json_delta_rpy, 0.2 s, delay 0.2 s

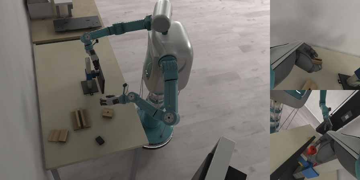R 507 -75 220, -6 15 -99, -39 91 16, 24, tips 15 20 125, 15 74 125, 7 43 74. L 449 236 222, 48 -67 -57, -81 -58 0, 30, tips 16 -24 124, 21 -70 125, 4 -69 125. Base. Camera 465 1312 1596, -13 -63 -76, -99 10 9

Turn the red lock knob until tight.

{"right": {"position": {"x": -0.1, "y": 0.1, "z": 0.4}, "rotation": {"roll": -0.2, "pitch": 0.0, "yaw": 0.1}, "grip": 0.15, "thumb": {"thumb_x": 0.0, "thumb_y": 1.8, "thumb_z": 0.0}, "index": {"index_x": 0.0, "index_y": -2.3, "index_z": 0.0}}}
